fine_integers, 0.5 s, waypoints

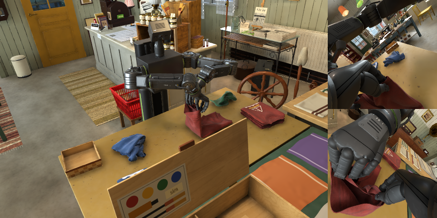R 547 -47 177, 0 -14 -99, 12 98 -14, 0, tips 14 31 105, 18 43 106, 5 43 105, -10 38 102, -23 40 92. L 443 -50 178, 1 -26 -97, -12 96 -26, 0, tips 13 -31 104, 18 -43 106, 3 -43 107, -11 -38 102, -23 -40 92. Base. Camera 1461 -759 888, -76 40 -52, 51 86 -8
54715,-4689,17739,1858,31231,-2264,0,1387,3104,10523,1758,4273,10563,526,4255,10490,-1025,3772,10245,-2347,4037,9163,44317,-5021,17806,1955,-30992,4070,0,1258,-3094,10444,1834,-4336,10590,262,-4256,10680,-1061,-3820,10202,-2326,-3987,9191,0,0,0

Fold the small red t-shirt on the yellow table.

54424,4156,17109,2079,31086,-2882,0,1898,7344,7755,1465,1908,9237,398,3098,9811,-1028,3778,10250,-2337,4034,9163,44072,3925,17168,1933,-30723,5366,0,1847,-7147,7853,1424,-1705,9079,505,-2758,9798,-1038,-3876,10255,-2270,-4011,9178,2,2,0
